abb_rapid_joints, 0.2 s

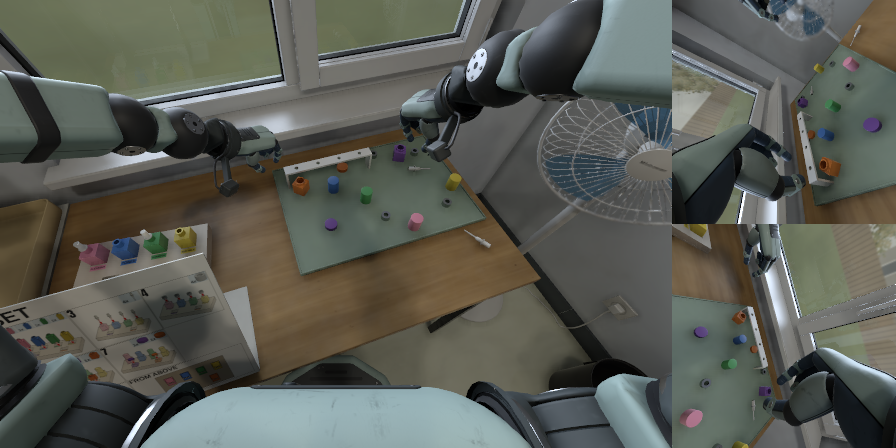R joints 164 19 26 115 22 -15 -44, 505 -146 1075, 15 -23 -96, 79 61 -2, 11, tips 13 23 104, 12 57 106, 5 36 62, -8 34 55. L joints 148 27 18 114 0 -1 -62, 539 142 988, 26 1 -97, -64 75 -17, 13, tips 12 -21 105, 13 -57 106, 5 -37 62, -8 -34 55. Torso joints 681. Base. Head 0 57. Camera 126 0 1400, 54 0 -84, 0 -100 0
T_ROB_R: MoveAbsJ [164.4,18.7,25.9,115.0,21.7,-15.3,-43.5], vmax, fine, tool0;
T_ROB_R: g_MoveTo 11.2;
T_ROB_R: Set_thumb [12.5,22.7,104.1];
T_ROB_R: Set_index [12.3,57.1,105.5];
T_ROB_R: Set_middle [4.9,35.9,62.0];
T_ROB_R: Set_ring [-8.3,33.8,55.3];
T_ROB_L: MoveAbsJ [148.4,27.4,17.7,114.4,-0.2,-1.3,-61.9], vmax, fine, tool0;
T_ROB_L: g_MoveTo 12.8;
T_ROB_L: Set_thumb [12.2,-21.5,104.9];
T_ROB_L: Set_index [12.7,-56.8,105.9];
T_ROB_L: Set_middle [5.5,-37.1,62.0];
T_ROB_L: Set_ring [-8.2,-33.8,55.4];
Set_torso [680.5];
Set_base [0.0,0.0,0.0];
Set_head [0.0,57.3];

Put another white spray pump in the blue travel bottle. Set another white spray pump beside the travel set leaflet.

T_ROB_R: MoveAbsJ [164.6,18.5,26.1,115.2,21.8,-15.2,-43.3], vmax, fine, tool0;
T_ROB_R: g_MoveTo 11.1;
T_ROB_R: Set_thumb [12.7,23.3,104.1];
T_ROB_R: Set_index [12.2,56.0,104.6];
T_ROB_R: Set_middle [4.7,36.1,62.3];
T_ROB_R: Set_ring [-8.3,33.8,55.4];
T_ROB_L: MoveAbsJ [148.6,27.7,17.5,114.7,-0.3,-1.3,-62.1], vmax, fine, tool0;
T_ROB_L: g_MoveTo 13.1;
T_ROB_L: Set_thumb [12.4,-20.9,104.9];
T_ROB_L: Set_index [12.6,-56.7,105.8];
T_ROB_L: Set_middle [5.5,-37.1,62.1];
T_ROB_L: Set_ring [-8.2,-33.8,54.6];
Set_base [11.5,-48.8,-5.2];
